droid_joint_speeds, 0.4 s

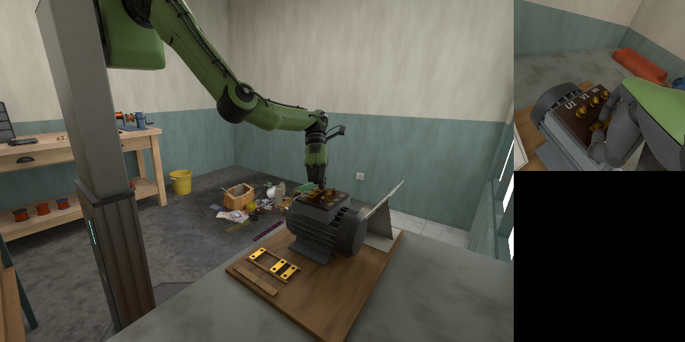R joints 14 34 62 -108 141, 336 -542 189, -1 -19 -98, -91 -41 9, 9, tips 18 30 106, 18 63 108, 7 45 63, -10 43 55. Torso joints 944. Base. Camera -272 -861 469, 68 66 -32, 70 -72 -1

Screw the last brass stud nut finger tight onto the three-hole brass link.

[-0.09, 0.03, 0.13, 0.04, -0.30, 0.90, 0.000, -0.003, 0.001, 0.000, 0.000, 0.000, 0.000, -0.003, 0.023, 0.000, -0.005, 0.022, 0.000, 0.000, 0.000, 0.000]
